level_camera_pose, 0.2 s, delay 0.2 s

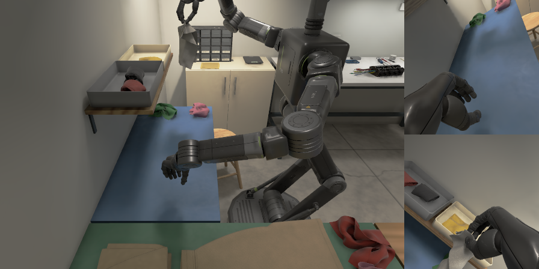R -75 192 1233, -25 97 -7, -95 -26 -15, 1, tips 17 43 121, 21 59 125, 4 58 125, -13 55 122, -27 57 110. L -79 626 669, -2 100 4, 51 5 -86, 25, tips 15 -27 124, 21 -66 126, 4 -67 125, -13 -67 122, -27 -69 109. Base. Camera 1538, 0 55 84, 100 0 0
R481548558475597493405474485001t500500500i500500500m500500500r500500500l500500500 L480657417498600504551505414025t500500500i500500500m500500500r500500500l500500500 B500500500

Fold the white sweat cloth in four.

R484565552479598496404479485000t500506498i500494498m500497499 L480656417498600504551505414025t500499500m500501500l500501500
